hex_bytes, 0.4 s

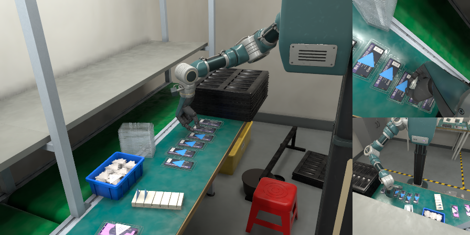R 41 555 1099, 53 82 -24, -70 58 42, 7, tips 15 31 124, 15 64 126, 7 43 69, -10 39 62, -22 40 57. Base. Camera 598, -2 42 91, 100 6 0

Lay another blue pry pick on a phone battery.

AA36B76826DD7EE767ECF8008008008008008008017FE8228027FC8127FD7FA81E800800800
